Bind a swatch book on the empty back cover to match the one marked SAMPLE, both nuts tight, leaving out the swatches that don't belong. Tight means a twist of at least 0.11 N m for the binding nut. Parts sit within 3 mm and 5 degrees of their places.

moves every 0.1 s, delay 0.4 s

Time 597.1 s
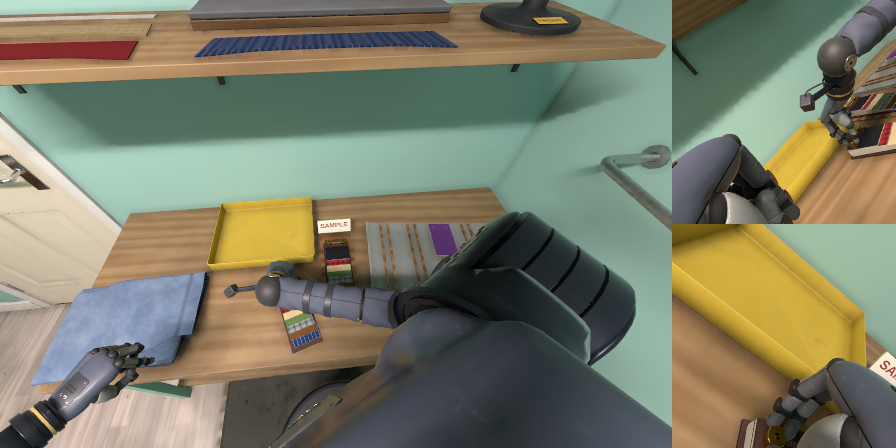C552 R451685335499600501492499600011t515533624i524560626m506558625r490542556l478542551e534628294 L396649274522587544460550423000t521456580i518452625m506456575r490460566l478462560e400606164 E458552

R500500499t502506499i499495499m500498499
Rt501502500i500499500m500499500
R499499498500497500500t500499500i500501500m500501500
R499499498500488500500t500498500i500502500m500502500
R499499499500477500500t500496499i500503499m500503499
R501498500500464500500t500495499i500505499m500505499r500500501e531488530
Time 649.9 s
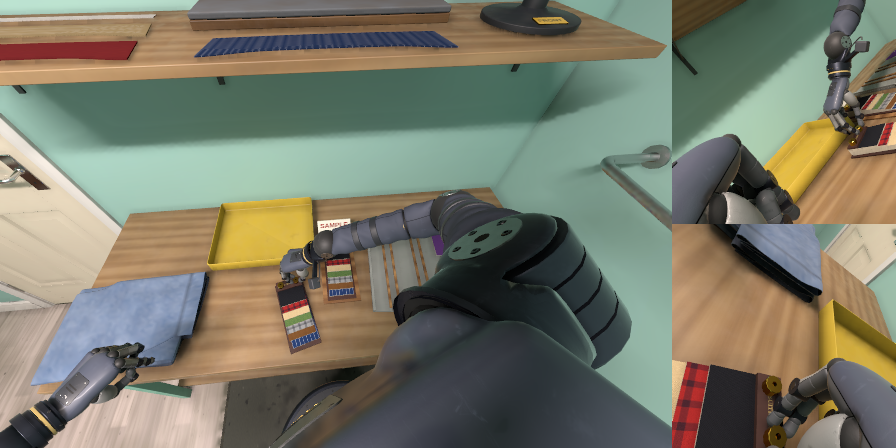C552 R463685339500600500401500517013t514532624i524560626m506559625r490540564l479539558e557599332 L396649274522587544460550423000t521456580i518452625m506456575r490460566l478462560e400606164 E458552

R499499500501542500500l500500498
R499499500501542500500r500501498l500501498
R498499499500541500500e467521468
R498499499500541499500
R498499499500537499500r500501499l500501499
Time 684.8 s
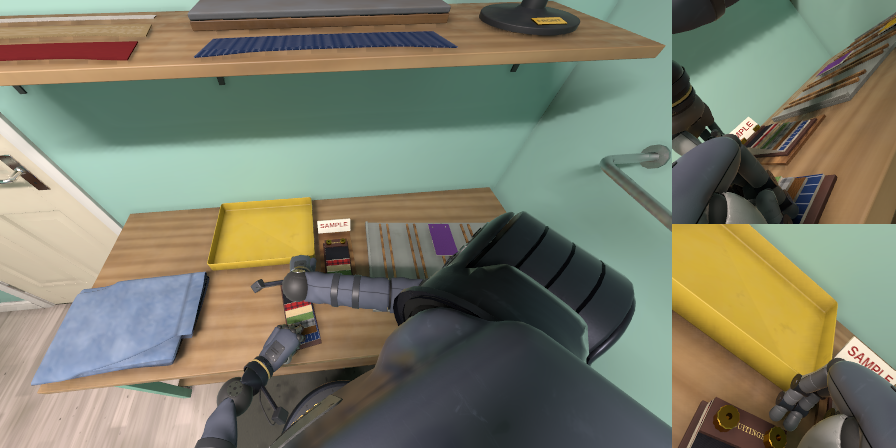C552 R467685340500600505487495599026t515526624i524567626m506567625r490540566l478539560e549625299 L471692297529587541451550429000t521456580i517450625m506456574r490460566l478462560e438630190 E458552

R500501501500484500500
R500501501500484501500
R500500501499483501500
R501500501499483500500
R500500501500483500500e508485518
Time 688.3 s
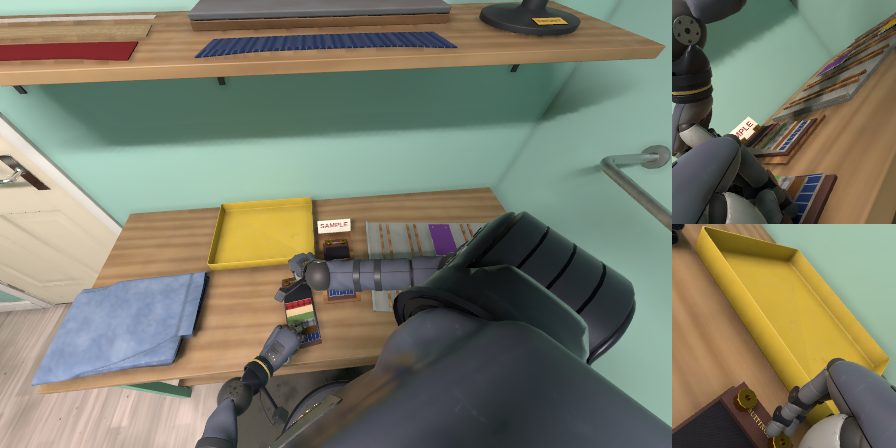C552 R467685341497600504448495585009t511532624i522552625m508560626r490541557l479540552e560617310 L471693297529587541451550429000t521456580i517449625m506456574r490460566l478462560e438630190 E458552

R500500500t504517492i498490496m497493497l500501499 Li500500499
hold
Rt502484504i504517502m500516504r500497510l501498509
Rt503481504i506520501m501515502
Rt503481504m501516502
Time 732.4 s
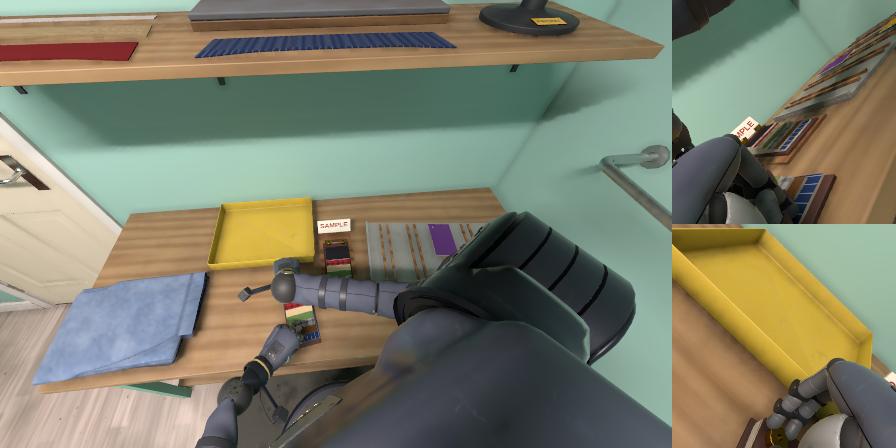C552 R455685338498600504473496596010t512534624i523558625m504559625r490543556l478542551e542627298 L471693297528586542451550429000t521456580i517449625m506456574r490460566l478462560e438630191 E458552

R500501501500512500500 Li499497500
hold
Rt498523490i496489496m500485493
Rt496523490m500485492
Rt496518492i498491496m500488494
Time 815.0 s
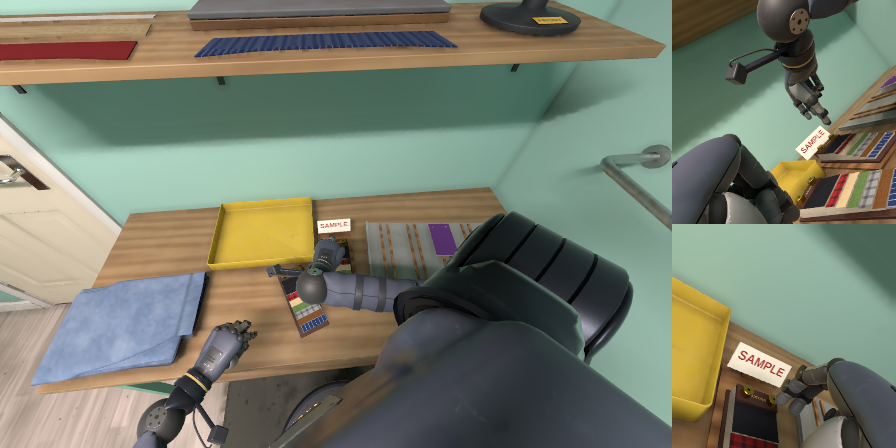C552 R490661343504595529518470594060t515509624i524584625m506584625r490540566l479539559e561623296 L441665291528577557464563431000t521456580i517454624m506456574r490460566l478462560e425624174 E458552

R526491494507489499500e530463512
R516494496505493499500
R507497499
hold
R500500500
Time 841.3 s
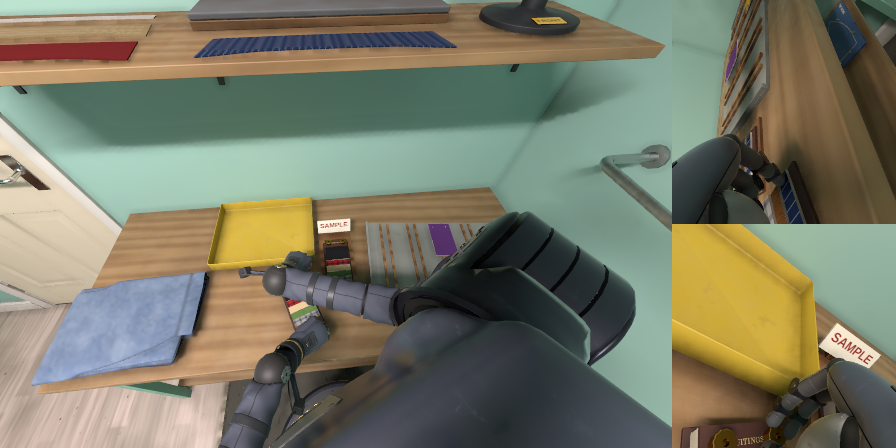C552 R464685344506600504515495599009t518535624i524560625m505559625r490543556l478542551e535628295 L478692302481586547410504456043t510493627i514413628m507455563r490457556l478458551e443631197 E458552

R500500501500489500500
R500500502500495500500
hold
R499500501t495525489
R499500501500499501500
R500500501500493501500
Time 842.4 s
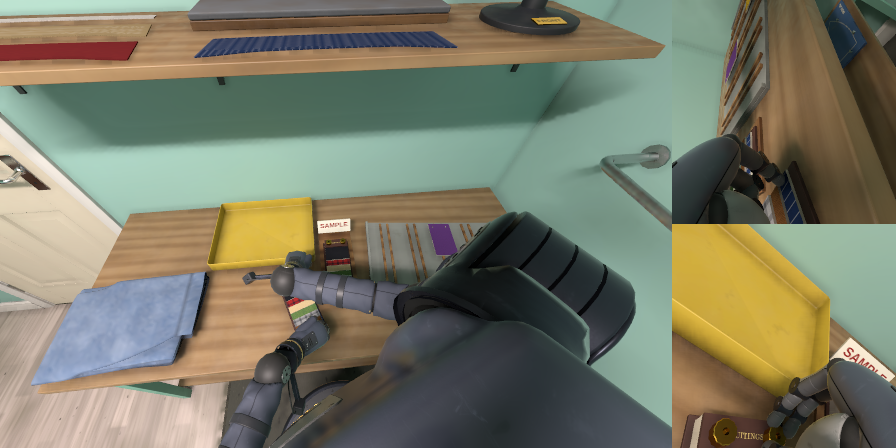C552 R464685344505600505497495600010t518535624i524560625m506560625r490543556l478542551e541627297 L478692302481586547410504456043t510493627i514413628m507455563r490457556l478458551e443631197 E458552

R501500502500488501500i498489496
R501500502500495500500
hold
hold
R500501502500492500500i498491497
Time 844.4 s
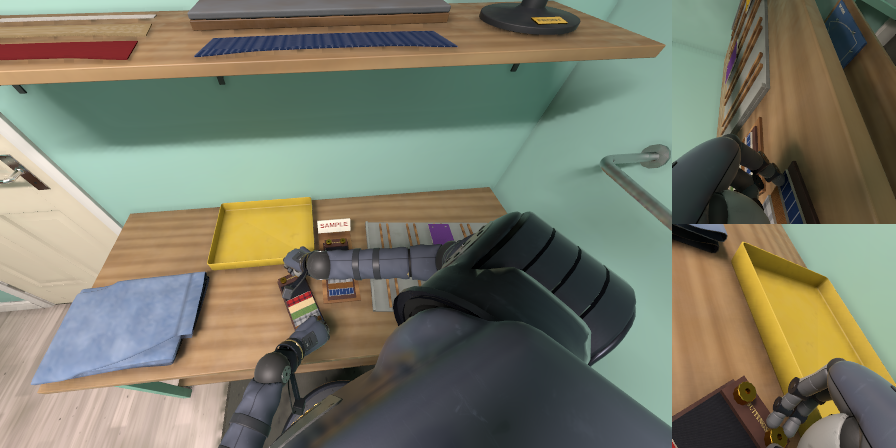C552 R465685344499600507424495565011t514534624i524559625m506560625r490543556l478542551e560613316 L478692302481586547410504456043t510493627i514413628m507455563r490457556l478458551e443631197 E458552

R500501503500480500500
R500501503500480500500
R500501502499481500500
R500501503499482500500
R500501503500489500500e486479519
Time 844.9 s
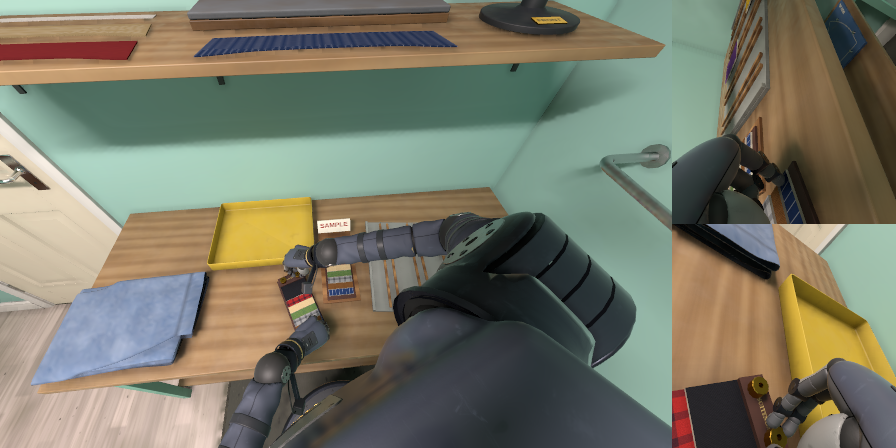C552 R465685345497600507406495534011t514534624i524559625m507560626r490543556l478542551e561604327 L478692302481586547410504456043t510493627i513413628m507455563r490457556l478458551e443631197 E458552

Rt501519493m499490496
hold
hold
R498501501500496500500t502519494
R498501500500492500500t502518494m500490496
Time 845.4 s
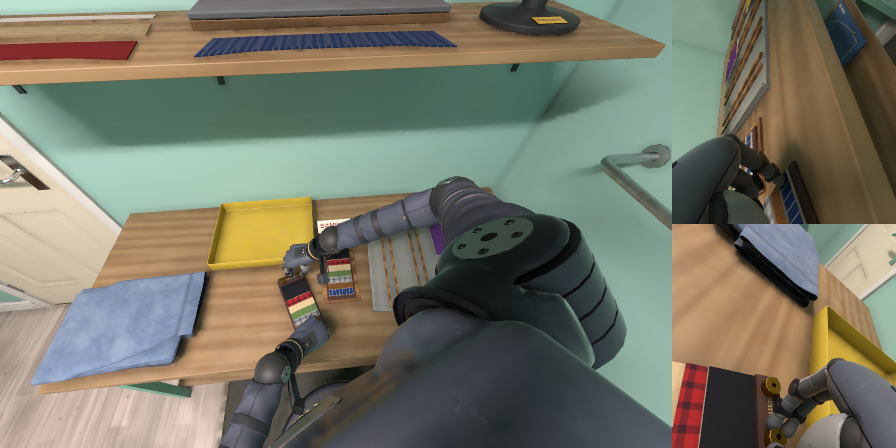C552 R465685345495600505400495503009t513535624i524558625m507560625r490543555l478542551e556592339 L478692302481586547410504456043t510493627i514413628m507455563r490457556l478458551e443631197 E458552

R497501498499490500500
R498501498499490500500t502517494
R495503495499492500500t503516495
R497502497500493500500i499496499
R501501502500492499500m499491496
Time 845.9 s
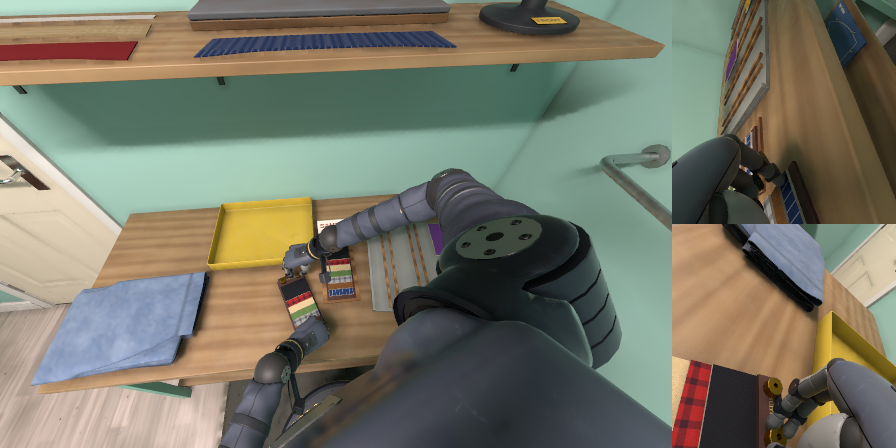C552 R465685345494600505400494497008t514535624i524558625m506559626r490543555l478542551e553588341 L478692302481586547410504456043t510493627i513413628m507455563r490457556l478458551e443631197 E458552

R503501506500491499500i499497499 L500506499t504483499i503516500
R502501505500490498500t502514495i499495498m499489495e472484503
R501501504500489499500t500513495e483493500
R501501503500489499500t499513495e488497500
R500501503500487499500
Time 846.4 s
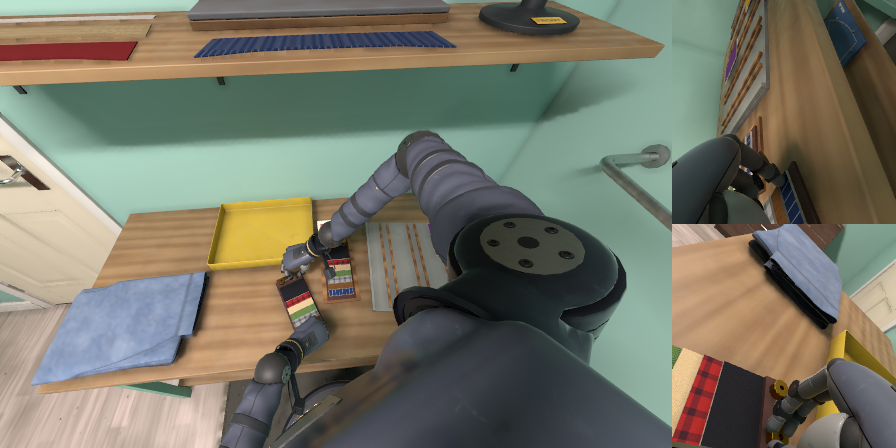C552 R464685344492600504402493482006t514537624i523556624m507560626r490543555l478542551e533572351 L478692302480586547411504455043t511493627i513414628m507455563r490457556l478458551e443631197 E458552

R500501503500486499500
R500501503500485500500t497514495i498492497m500489495
R501501503501484500500
R500501503501482500500
R500501503500482499500
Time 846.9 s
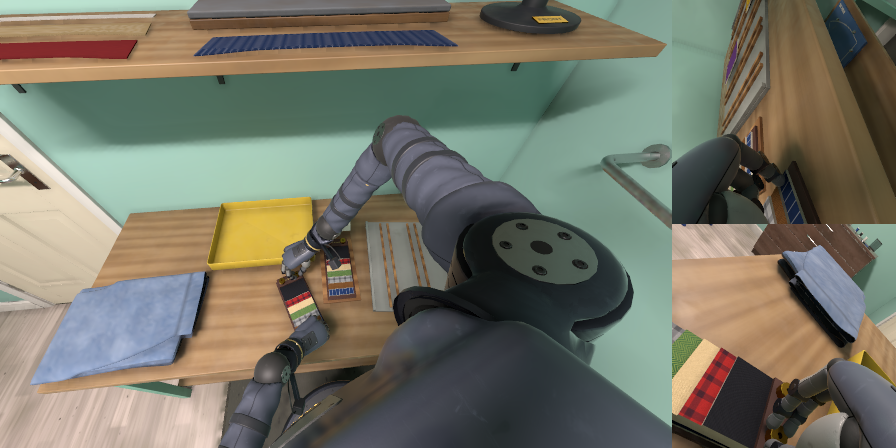C552 R464684345493600502408494462008t517537624i524558625m506561626r490543555l478542551e524567351 L478692302481586547410504456044t511494626i513414628m507455563r490457556l478458551e443631197 E458552

R500501503500482499500
R500501502500483500500
R500501502500485500500e494507496
R500501502501488500500
Rt497513496i498493498m500489496
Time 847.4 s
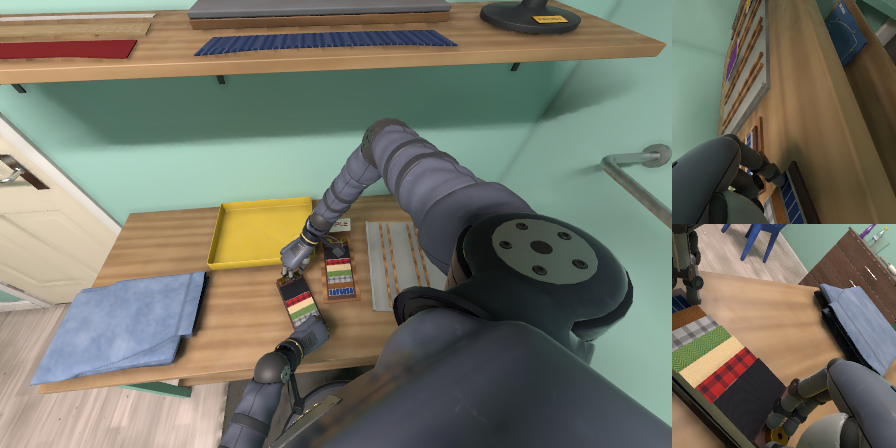C552 R464684345492600500424494436010t515535624i524559625m506562627r490543555l478542551e519568350 L478692302481586547410504456044t511493626i514414628m507455563r490457556l478458551e443631197 E458552

Rt498514495m500488495
Rt498515495
hold
Rt499509497i499496498m500493497
Rt500501500i500499500m500499500e504502500
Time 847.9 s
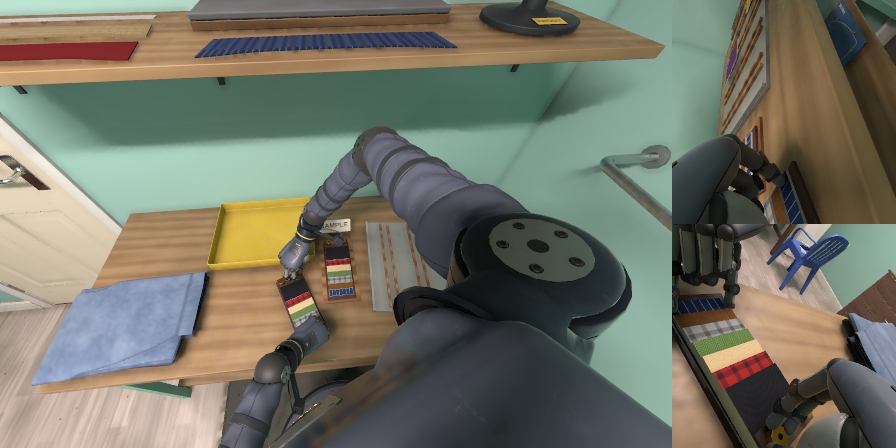C552 R465685345493600499441495420010t514535625i524558625m506562627r490543555l478542551e515571349 L478692302481586547410504456044t511493626i513414628m507455563r490457556l478458551e443631197 E458552

Rt500498500i500501500m500501500
Rt500497500i500503500m500502500
Rt500496500i500504500m500503500
Rt500493500i500507500m500505499r500499502l500499501
Rt501493500i500509500m500506498r500498504l500498503
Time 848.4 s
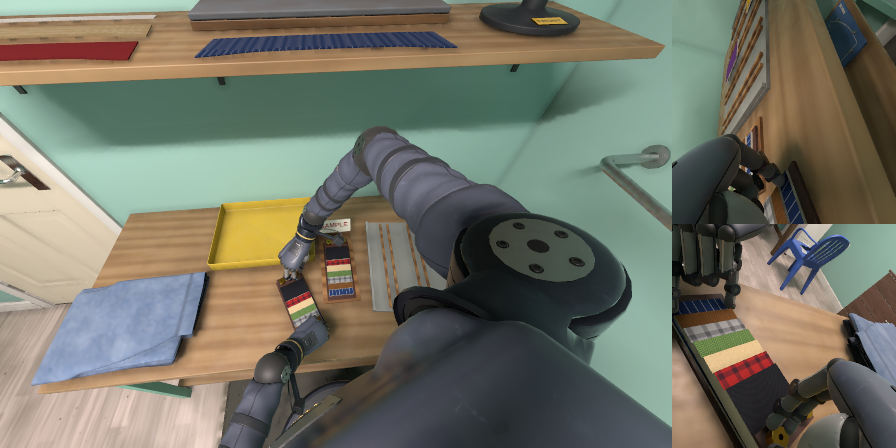C552 R465685345493600499441495420011t513535625i524558625m506563627r490543555l478542551e516572349 L478692302481586547410504456044t511493626i513414628m507455563r490457556l478458551e443631197 E458552

Ri499508500m500502498r500496505l501498505
Rt501498500i499502500r500498506l500499503
Rm500498500l500500502
Rt501500500l500500502
R500500500i500499500r500500502e503503501
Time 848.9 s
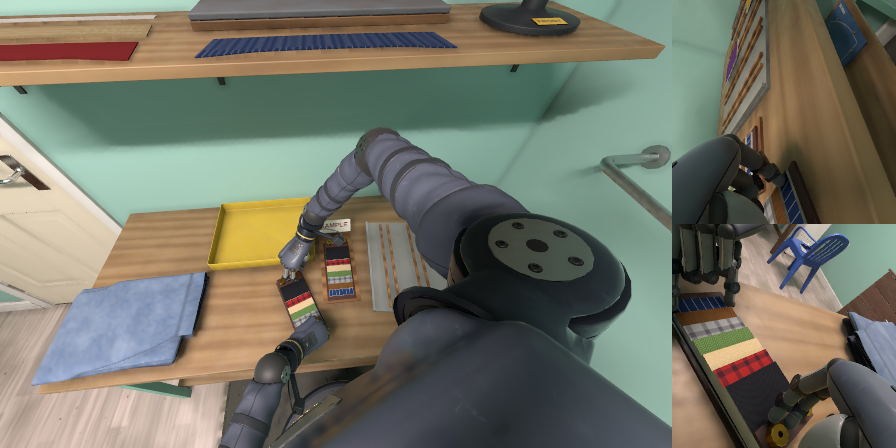C552 R465685345493600499440495420026t513527625i524567625m506569627r490542557l478541553e516572349 L478692302481586547410504456044t511493626i513414628m507455563r490457556l478458551e443631197 E458552

R499496500500502498500r500500502e504498502
R497490500500508494500r500500502l500500502e502489504
R496488500500515493500r500500502e506486505
R498494499500521496500l501500501e517493505
R500499500500529499500e530500504
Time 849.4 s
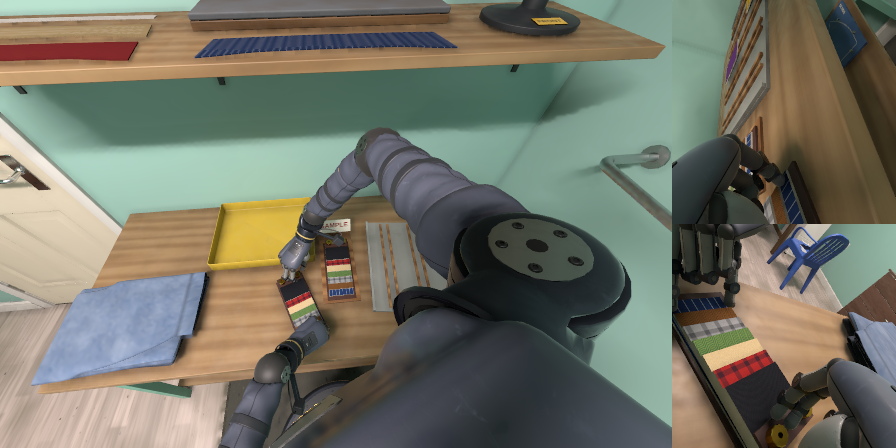C552 R465685345493600499440495420028t515525625i523569625m506569626r490540564l478540557e517572349 L478692302481586547410504456044t511493626i513414628m507455563r490457556l478458551e443631197 E458552

R501501500500540500500l501499501
R500499500500548501500
R500500499500551500500
R501500499500551500500
R501501500500551500500
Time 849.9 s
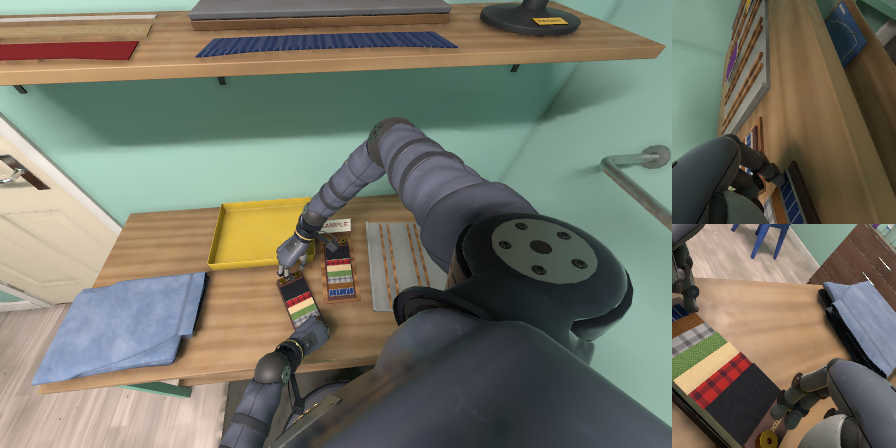C552 R464682345500600500418500443028t515525625i524568625m506569626r490540566l479540559e524568351 L478692302481586547410504456044t511493626i513414628m507455563r490457556l478458551e443631197 E458552

R501501501500551500500e520531487
R500501500500551500500
R498500499501551500500
R499501499501552499500e481528488
R499501499500551499500
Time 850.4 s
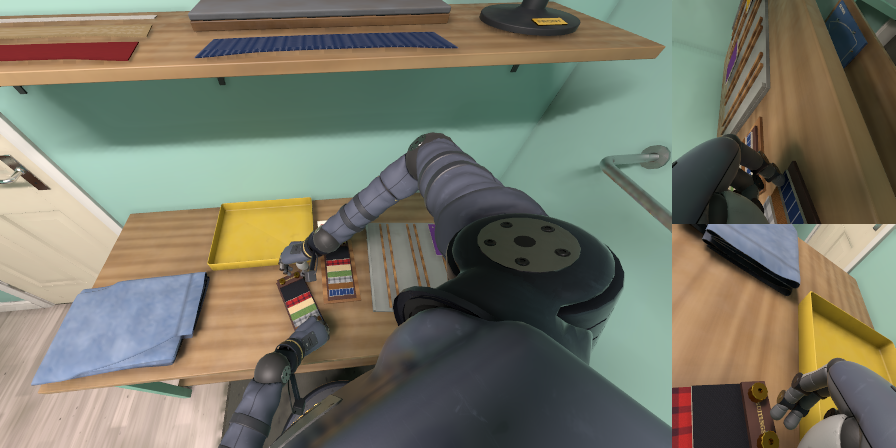C552 R464681344500600499405500530028t515525625i524568625m506569626r490540566l479539560e543577348 L478692302481586547410504456044t511494626i513414628m507455563r490457556l478458551e443631197 E458552

R499502500500551499500e469526486
R499502499500547499500
R498501499500537499500
R496501498500527499500
R492501496500522499500e477510490
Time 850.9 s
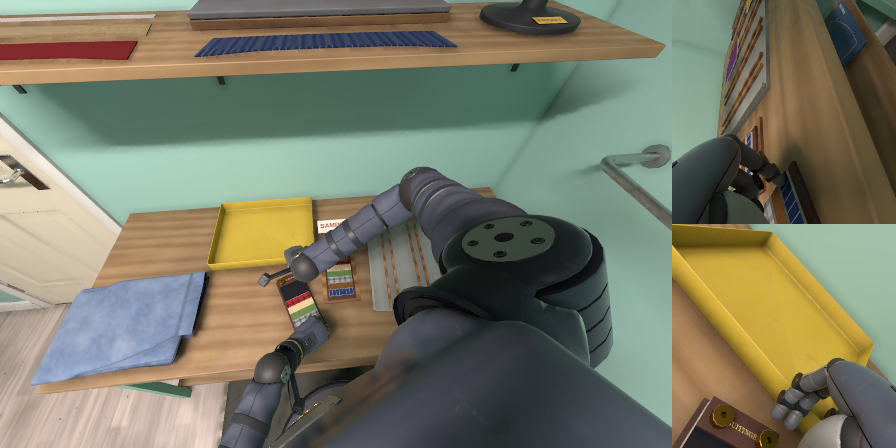C552 R464681344499600499469500595028t515525625i524568625m506569626r490540566l479539560e538591342 L478692302481586547410504456044t511494626i513414628m507455563r490457556l478458551e443631197 E458552

R485500492500519500500e472509489
R478500489500518500500e467508486
R476501489500518498500e461506484
R479503492501516494500e458505481
R486503495502512493500e466504483
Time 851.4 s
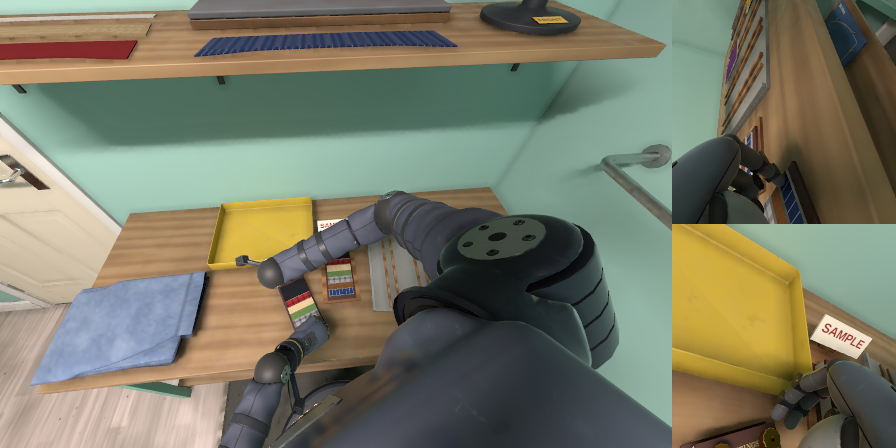C552 R462681343500600500532500595028t515525625i524568625m506569626r490540566l479539560e526600335 L478692302481586547410504456044t511494626i513414628m507455563r490457556l478458551e443631197 E458552

R494502497501506496500
hold
hold
hold
hold
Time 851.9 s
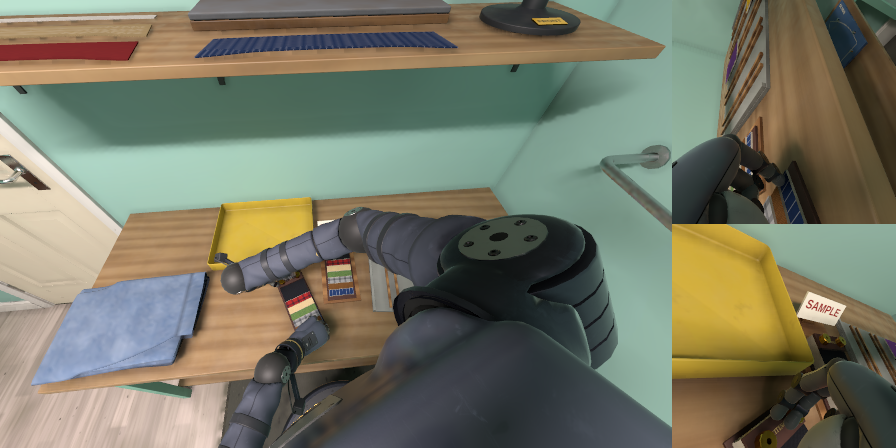C552 R452682339506600501559496581028t515525625i524568625m506569626r490540566l479539560e508604327 L478692302481586547410504456044t511493626i514414628m507455563r490457556l478458551e443631197 E458552

R500505501t500502500i500497500m500497500
R500509501500500499500t500505499i500499500m500497499r500500499l500500499
R500508501t500502500i500498500
R499505501
hold
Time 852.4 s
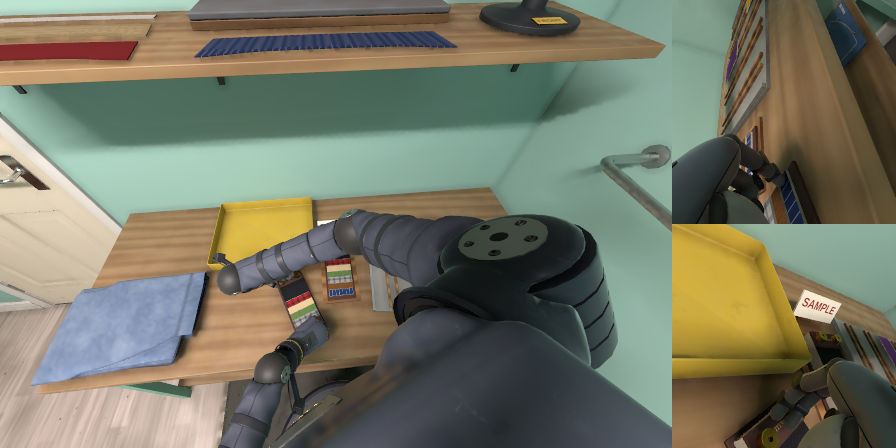C552 R452682338507600501560495580028t515525625i524568625m506569626r490540566l479539560e506604326 L478692302481586547410504456044t511493626i514414628m507455563r490457556l478458551e443631197 E458552

hold
Rr500500501l500500501
Rt500505500i500495500m500496501
hold
Rt500506500i500495500m500495500
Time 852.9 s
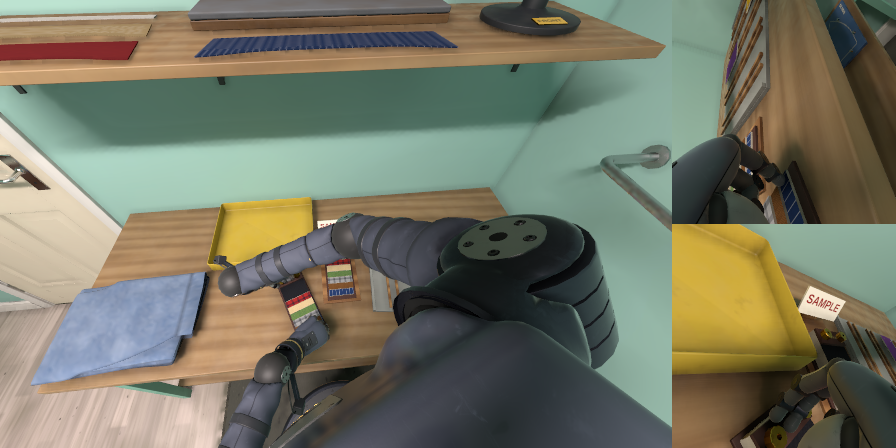C552 R452685339508600501560495580023t515528625i524566625m506565625r490540566l479539559e505605325 L478692302481586547410504456044t511493626i513414628m507455563r490457556l478458551e443631197 E458552

Rt500505500i500495500m500494500
R500501500t500503499i500499500m500498499
Rt501507498i499497499m500496498r500501498l500500498
R500501500t501512496i499495498m500495497r500500497l501500497
Rt501513496m500494497r500500497
Rt501513496i499493498m500492497r500500497l501501497
Rr500500497
Rr500500497l500500498
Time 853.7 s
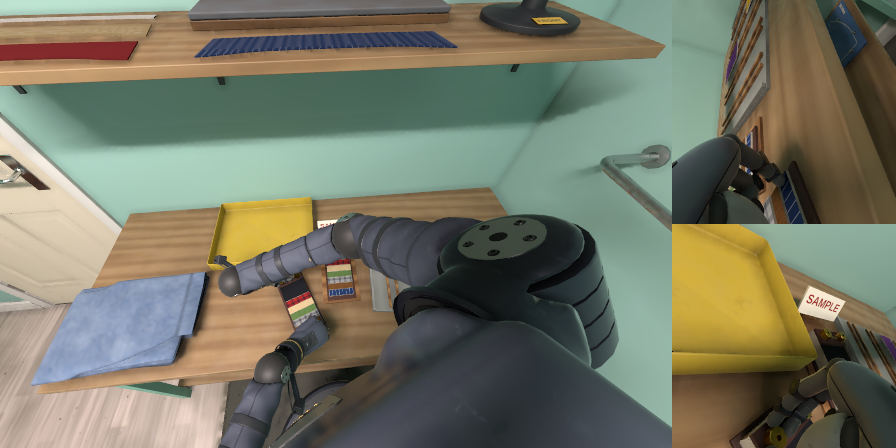C552 R452685339508600501560495580014t515533625i524561626m506561626r490540566l479539560e505605325 L478692302481586547410504456044t511493626i514414628m507455563r490457556l478458551e443631197 E458552

Rr500500497l500500498
hold
R500500500500496500500t502520493i498490497m499490496r500501497l500501498
R500500500500488500500t502525490i498488495m499487494l500501498
R500500500500483500500
R501500500500481500500t502525490i498488495m500487494r499501499l500501499
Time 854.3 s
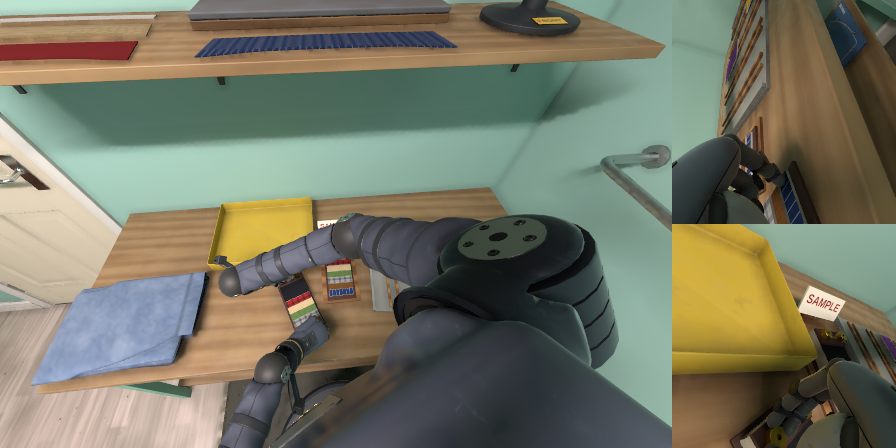C552 R452685339508600501560495580012t515534624i524560625m506561626r490540560l479539555e505605325 L478692302481586547410504456044t511493626i514414628m507455563r490457556l478458551e443631197 E458552

R501500500500481501500t501524490r499501499l500501499
R500500501500481501500
R500500501500485500500t497524490r500501499e507493509
hold
hold
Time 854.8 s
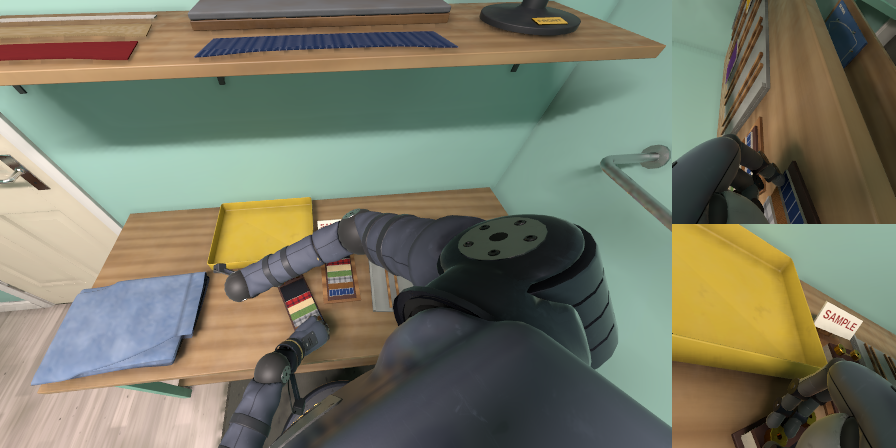C552 R452685338508600503541495591010t518535624i524559625m505560625r490541557l479541552e509604328 L478692302481586547410504456044t511493626i513414628m507455563r490457556l478458551e443631197 E458552

hold
Rt495524490r500501499
Rt493517494i498493498m500491496
R501500500500498500500
R501500500500492500500t494520492i498492497m500489495
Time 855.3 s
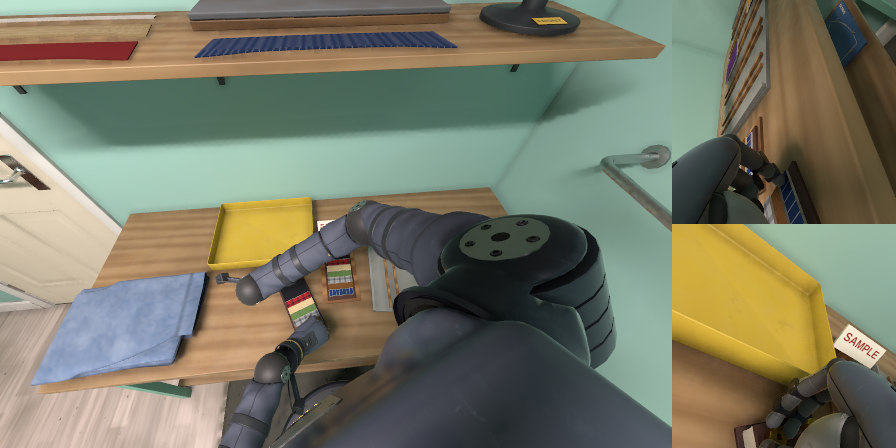C552 R452685339506600504522495597009t520535624i525559625m506560625r490542556l478542551e513602331 L478692302481586547410504456044t511493626i514414628m507455563r490457556l478458551e443631197 E458552

R501501500500486500500t495522491i498491497m500487494
R501501500500489500500t495525489i497490496m500485493
hold
hold
R501501501499492500500i498490496
R502501501499485500500
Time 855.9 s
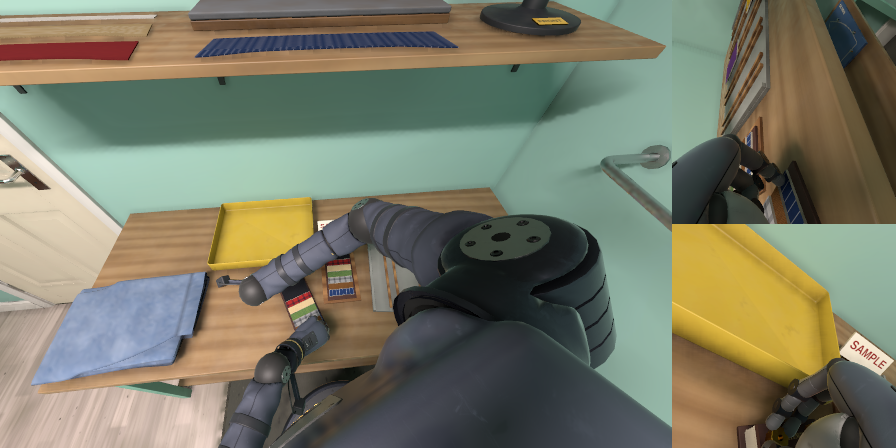C552 R452685338506600505512495599009t518535624i524557625m506561626r490543556l478542551e514601332 L478692302481586547410504456044t511493626i514414628m507455563r490457556l478458551e443631197 E458552

R502500501500489500500t495522490
hold
R501501500500499500500
Ri499492497
R502500500500498500500
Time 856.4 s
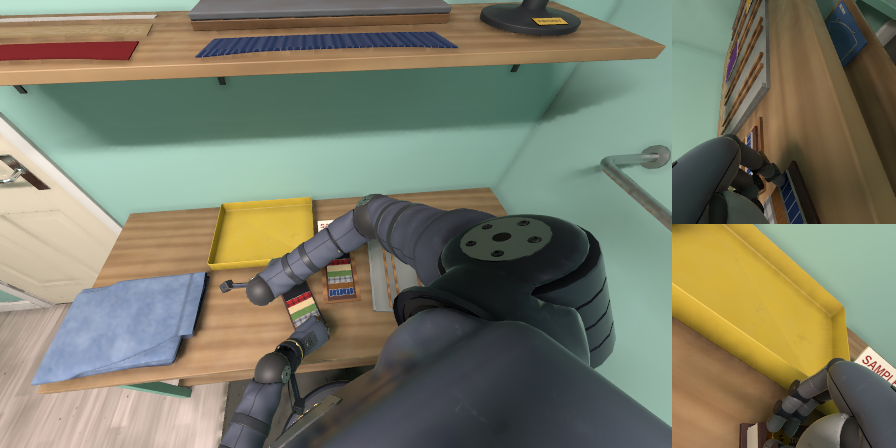C552 R452685338505600505498495600007t517537624i523556624m506561626r490543555l478542551e517600334 L478692302481586547410505456044t511493626i514414628m507455563r490457556l478458551e443631197 E458552

R502500501500492500500i499494498m499482492
R502501501500487500500e507492508
R502500501500490500500
R502500501
Rt496521491i499498499m497480490
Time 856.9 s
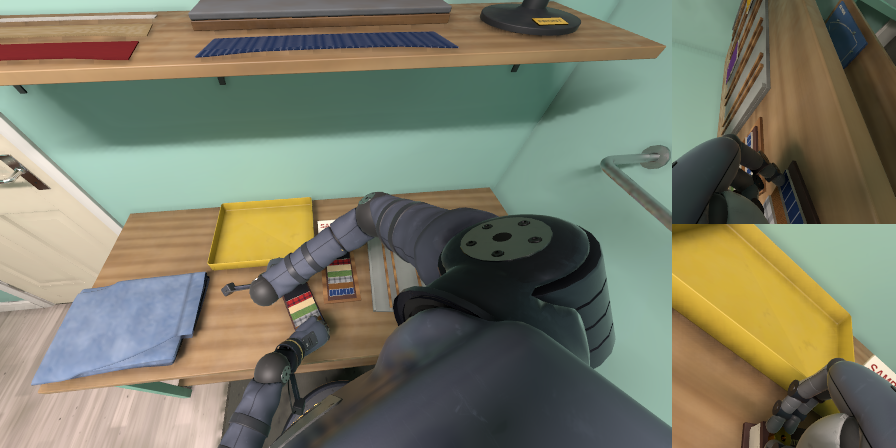C552 R452685338505600506493495600007t516537624i524555624m507563626r490543555l478542551e518599335 L478692302481586547410505456044t511493626i514414628m507455563r490457556l478458551e443631197 E458552

Rt498521491i500502501m496479489
Rt499517493i499496498m497480490
hold
R501500500500500500500t498513495m499479490
Rt504517493m496483492
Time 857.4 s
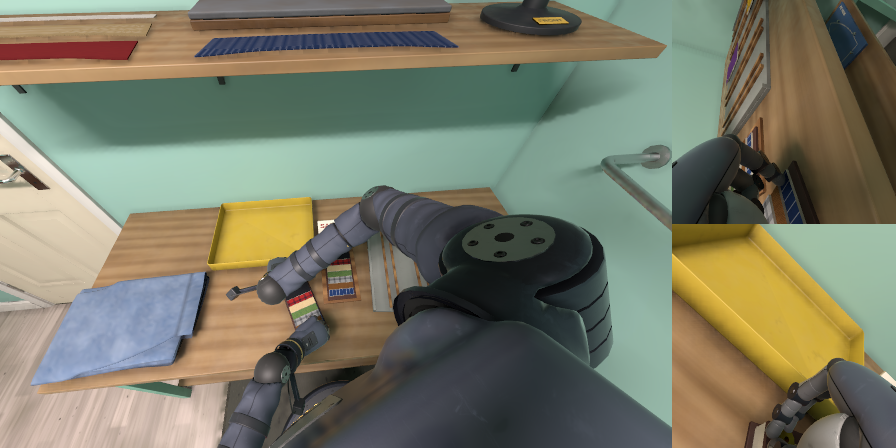C552 R452685338504600506480494598002t514540622i522550622m509563627r490543555l478542551e520597336 L479692301482586547410505456043t510493626i514413628m507455563r490457556l478458551e443631197 E458552

Rm497486493
Ri499494498m499488495
hold
hold
Rm499487494
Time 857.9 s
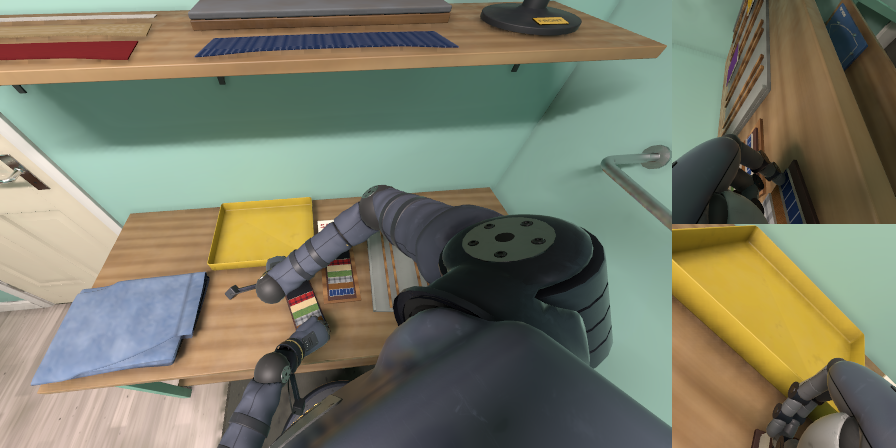C552 R451684339503600507480494598000t512547620i522551623m506557625r490543555l478542551e520597337 L479692301482586547410505457043t509492626i514413628m507455563r490457556l478458551e443631197 E458552

Rt503504498i499498499m499492496r500499502l500499501
R505503497499500499500t502488502i501509501m499503499r500498506l500499503
Rt501477504i501515502m500510500r500499506l501497506
Rt501478503i502514502m500510500r500498508l501498507
Rt500487502i500508501m499507500r500499505
Rr500499503
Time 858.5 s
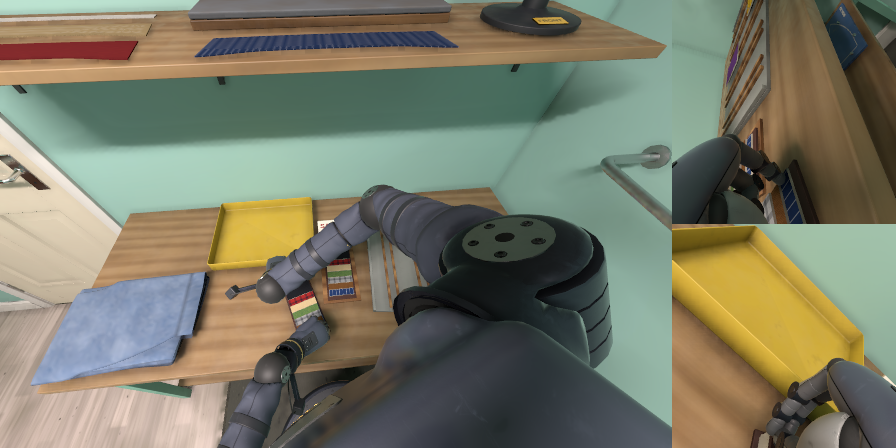C552 R451684339503600507480494598000t514548620i523553624m507558625r490542557l478541552e520597337 L479692301482586547410505457043t509492626i514413628m507455563r490457556l478458551e443631197 E458552

Rm499500500r500500501
Rm500498500
R499499501
R500498501500502500500
R500497500500508500500
R499497500500515500500
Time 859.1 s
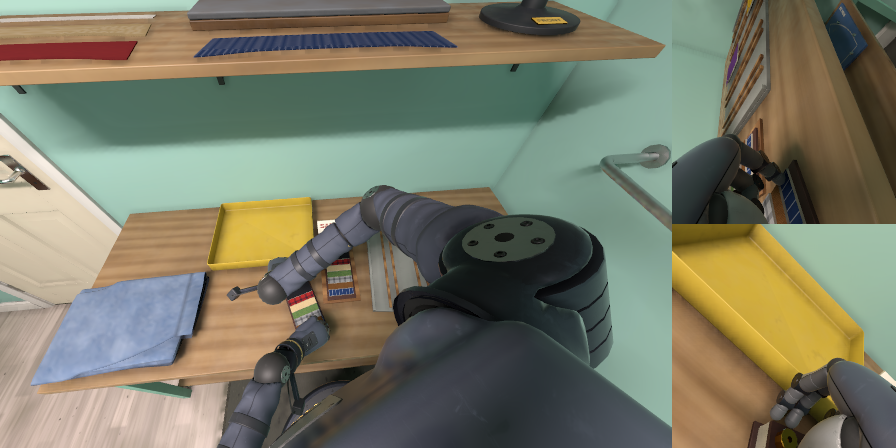C552 R452685338504600506480495598029t515525624i524568625m506570625r490540566l479539559e520597337 L478692302482586548410505457043t509492626i514413628m507455563r490457556l478458551e442631197 E458552

R499497500500519500500
R499497500500520500500
R499497500500519500500e487505492
R500499501500519499500
R500500501500519499500
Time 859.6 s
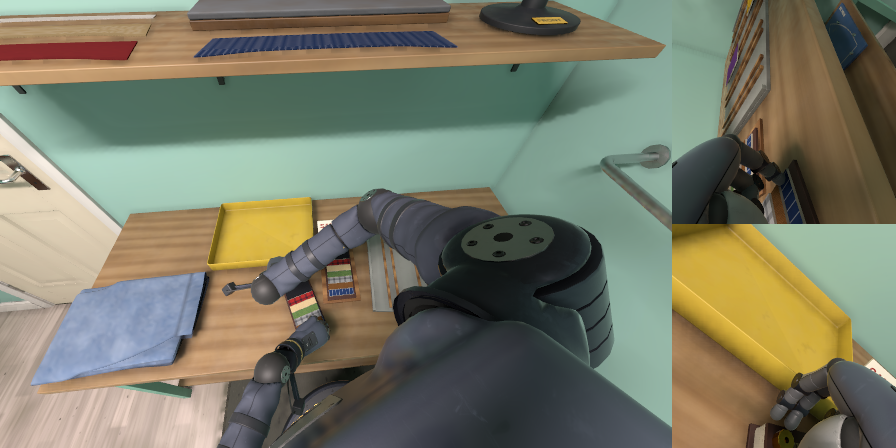C552 R452684339505600506495495600028t515525624i524568625m506568625r490540566l479539559e518598336 L478692302482586548410505457043t509492626i514413628m507455563r490457556l478458551e442631197 E458552

R500500500500518500500
R499500500500511500500
hold
R500500501500501500500
hold
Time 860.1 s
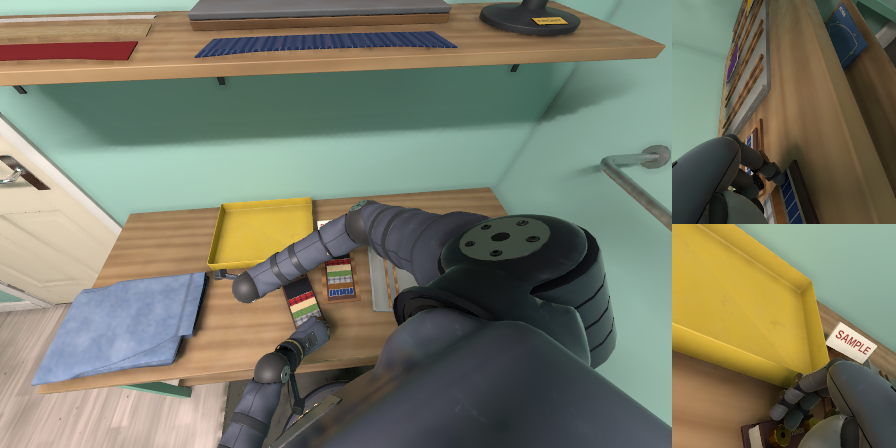C552 R452683338507600503530495595028t515525624i524568625m506568625r490540566l479539559e512602331 L479692302482586548410505457043t509492626i514413628m507455563r490457556l478458551e442631197 E458552

R501500501i500499500
R506500504t501505499i500497499m500498499
R510500507t500502500i500498500m500498500
R508503506t500503500
R503506502t500506499i499497500m500497500r500500498l500501498
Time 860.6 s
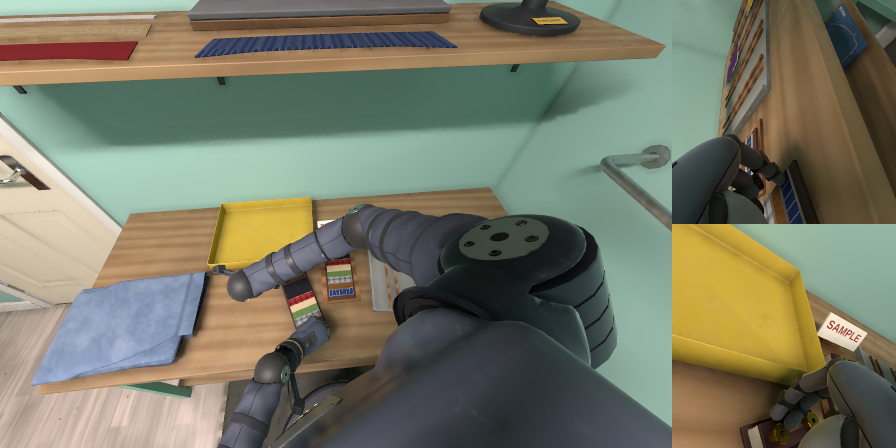C552 R452683338507600503537495593028t515525624i524568625m506568625r490540566l479539559e510603329 L479692302482586548410505457043t509492626i514413628m507455563r490457556l478458551e442631197 E458552

R500506500t500501500i500499500m500499500r500500501l500501500
R500505500t500498500r500500501l500500501
Rt500496501
Ri500501500
Rt500503500i500496500m500497500
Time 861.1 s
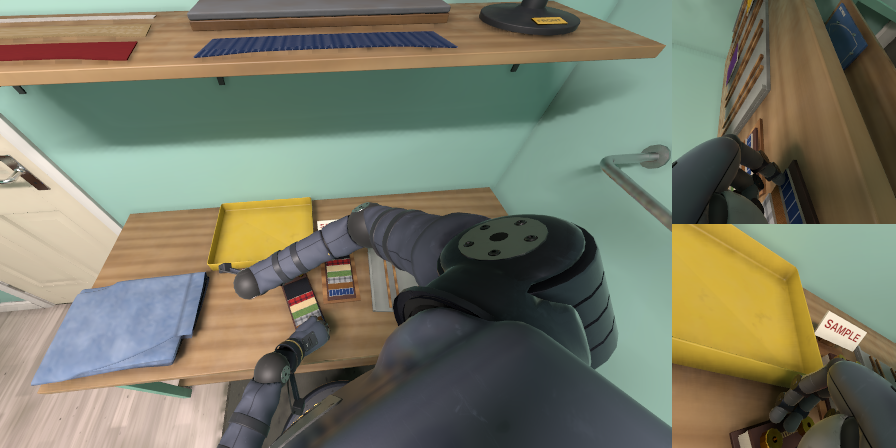C552 R455684340507600503537495593019t515531623i523565625m506565625r490540565l479539558e513603330 L478692301482586548410505457043t509492626i514413628m507455563r490457556l478458551e442631197 E458552

Rt500505500m500496500
Rt500505500i500495500m500496500
Rt500504500i500495500m500496500
Rt500499500i500495500m500496500
Rt500502499i500499499m500500499
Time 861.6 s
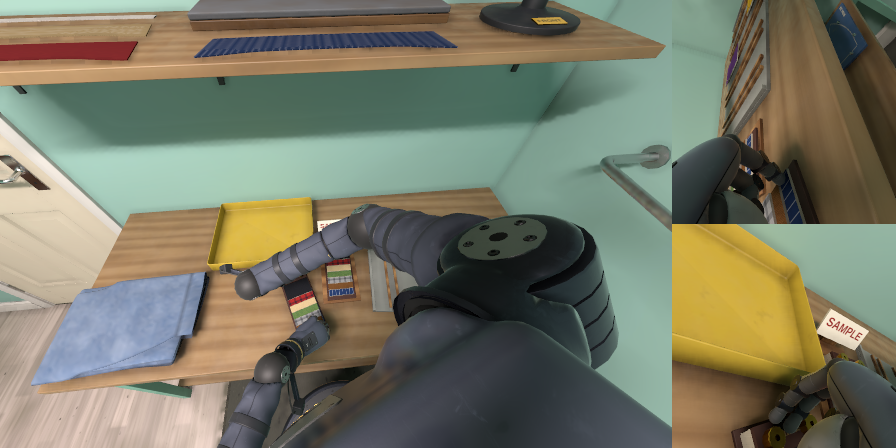C552 R455685340507600503537495593019t515529624i524563625m506564625r490540566l479539560e513603330 L478692302482586548410505457043t509492626i514413628m507455563r490457556l478458551e442631197 E458552

Rt501508498i499498499m500498499r500500498l500500499
Rt501514496i499496498m500497498r500500497l501500497
Rt501514496i499494498m500495498
Ri499493498m500494498r500500497l501500497
Rr500500497l500500497
Rr500500497
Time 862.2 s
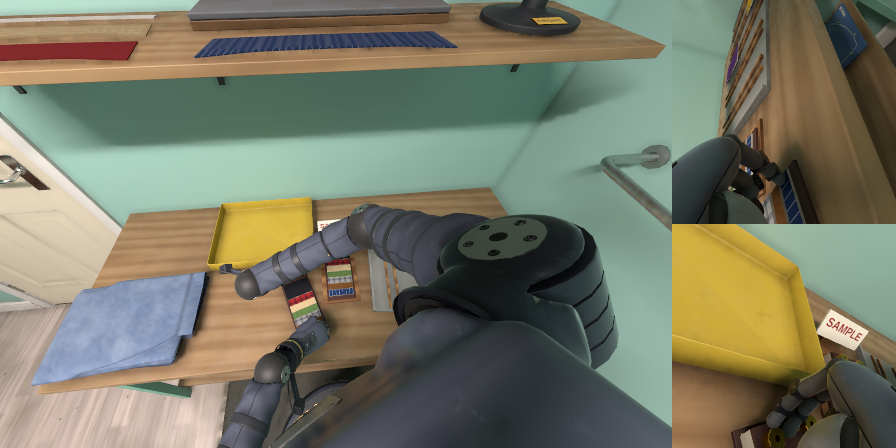C552 R455685340507600503537495593014t515531624i524560625m506561625r490540566l479539560e513603330 L478692302482586548410505457043t509492626i514413628m507455563r490457556l478458551e442631197 E458552

Rr500500497l500500498
Rt502515495i498493497m500494497r500500497l500501498
R500500501500499500500t503523491i498489495m500490495r500501498
R500500501500498500500t503526490i498487495m499489495r500501498l500501498e499497503
R500500501500496500500
